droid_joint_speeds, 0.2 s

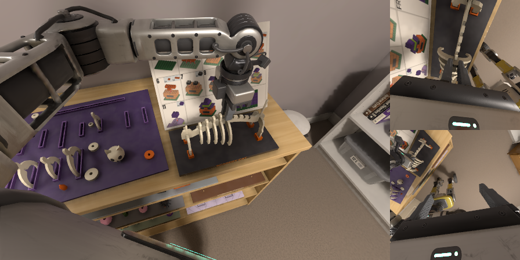R joints 167 40 -126 87 -37 115 -140, 316 -250 554, 0 0 -100, 0 -100 0, 110. L joints 82 18 -87 89 -98 90 15, 451 29 148, 1 -1 -100, -83 -56 0, 13. Torso joints 482. Base. Head 17 53. Camera 111 21 506, 58 17 -80, 29 -96 0

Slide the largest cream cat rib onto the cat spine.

[0.00, 0.00, 0.00, 0.00, 0.00, 0.00, 0.00, 0.00, 0.02, 0.00, 0.01, 0.00, 0.01, 0.02, 0.00, 1.00, -0.001, 0.000, 0.000, 0.00, 0.00, 0.00]
